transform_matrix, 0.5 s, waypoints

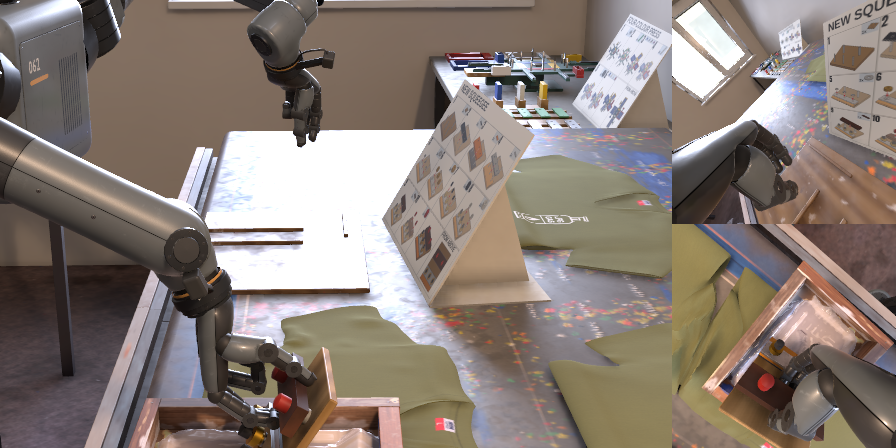R 521 -366 95, 88 14 -46, -45 -8 -89, 30, tips 16 21 124, 25 67 124, 6 67 123, -14 43 56. L 400 410 193, -1 0 -100, -12 -99 0, 21, tips 17 -28 124, 25 -65 125, 6 -65 125, -13 -40 67. Base. Camera 733 -1442 657, -14 94 -32, 99 15 0
right matrix: 0.159 -0.448 0.880 0.521 -0.987 -0.084 0.136 -0.366 0.013 -0.890 -0.455 0.095; gripper: 0.030; thumb: 0.016 0.021 0.124; index: 0.025 0.067 0.124; middle: 0.006 0.067 0.123; ring: -0.014 0.043 0.056
left matrix: 0.993 -0.117 -0.009 0.400 -0.117 -0.993 0.003 0.410 -0.009 -0.002 -1.000 0.193; gripper: 0.021; thumb: 0.017 -0.028 0.124; index: 0.025 -0.065 0.125; middle: 0.006 -0.065 0.125; ring: -0.013 -0.040 0.067
base: 0.000 0.000 0.000

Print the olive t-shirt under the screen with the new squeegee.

right matrix: 0.158 -0.431 0.889 0.575 -0.987 -0.082 0.136 -0.358 0.014 -0.899 -0.438 0.092; gripper: 0.015; thumb: 0.021 0.055 0.112; index: 0.024 0.050 0.118; middle: 0.006 0.055 0.119; ring: -0.013 0.043 0.057
left matrix: 0.993 -0.117 -0.011 0.401 -0.117 -0.993 0.004 0.409 -0.011 -0.003 -1.000 0.193; ring: -0.013 -0.040 0.066
